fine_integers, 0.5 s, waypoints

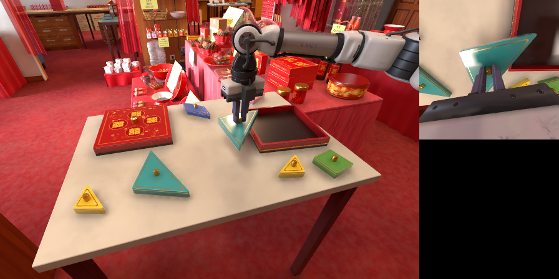R 718 233 115, 0 0 -100, 24 -97 0, 14. Base. Camera 200 389 441, 79 -10 -61, -13 -99 -1
71797,23291,11524,31153,3833,73,1438,0,0,0

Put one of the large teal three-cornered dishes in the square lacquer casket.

72094,10142,11524,30494,-7411,-38,0,-7,2,0
